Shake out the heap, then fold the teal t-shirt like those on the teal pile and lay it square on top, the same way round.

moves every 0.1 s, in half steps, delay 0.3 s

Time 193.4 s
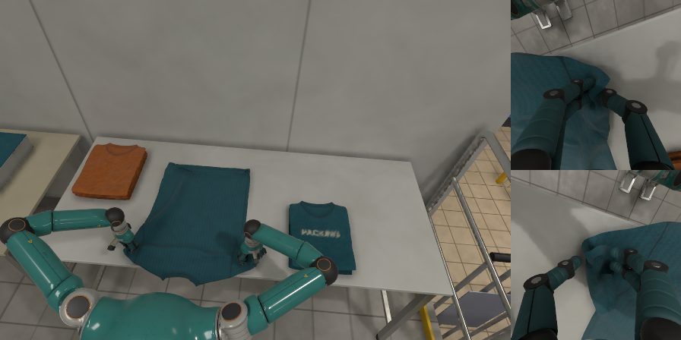C548 R506824415500600499404500474040t500471645i512528646m488528646e563755369 L375824425500600500409500542000t500505645i512493646m488492645e316735390

R494456505502500501500
R483458510500498500500
R471464516500496500500
R467474515500494500500 L499500502
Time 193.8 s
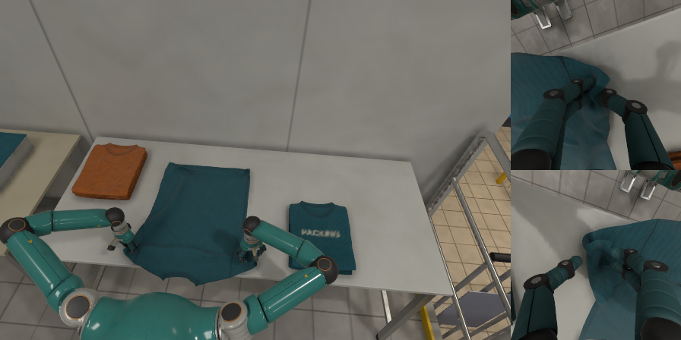C548 R505817415500600500404500474040t500471645i512528646m488528646e563753369 L375824425500600500409500542000t500505645i512493646m488492645e316735390

R471484513
R483492507
hold
R500500500
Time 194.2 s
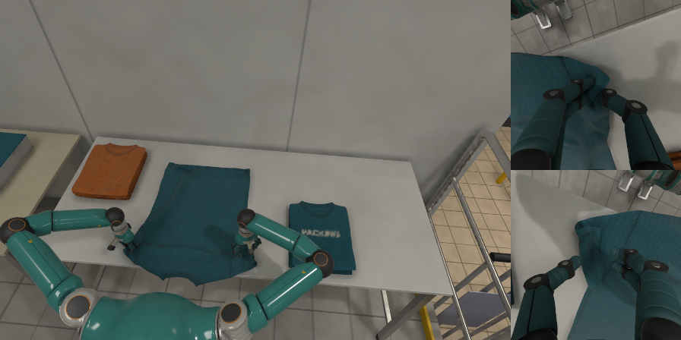C548 R498810419500600501404500470040t500471645i512528646m488528646e559752375 L374824425500600500409500542000t500505645i512493646m488492645e316735390

hold
R502502501t500495500i500505500m500505500
R505508504500498500500t500494500i500506500m500506500
R510514507500496500500e504500498
R514522508500496500500e504500495
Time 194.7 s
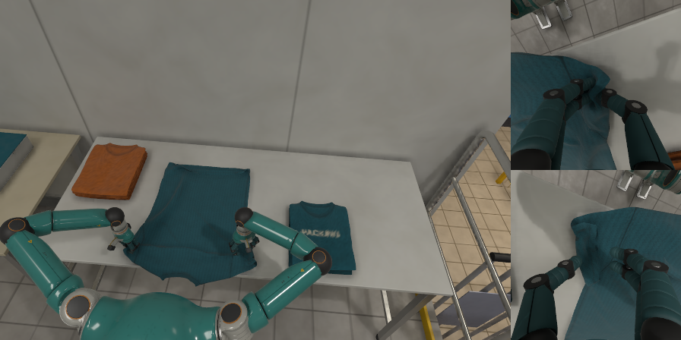C548 R498810419500600501404500471040t500471645i512528646m488528646e559752376 L374823425500600500409500542000t500505645i512493646m488492645e316735390

R516526509500494500500
R514530508
R511532505500496500500
R506532505
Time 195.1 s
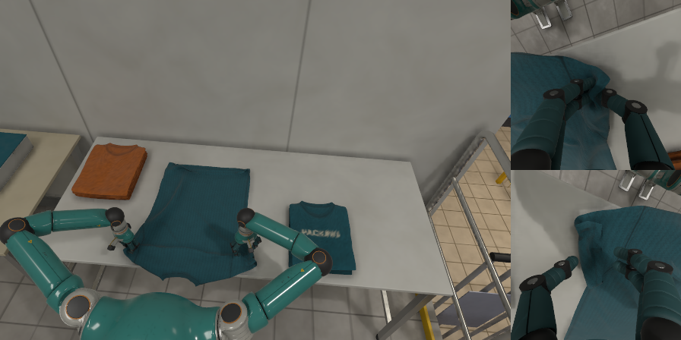C548 R500813420500600500405500468051t500465645i512534646m488534646e559752375 L374824425500600500409500542000t500505645i512493646m488492645e316735390

R505532504
R503528502
R501520498
R500510500
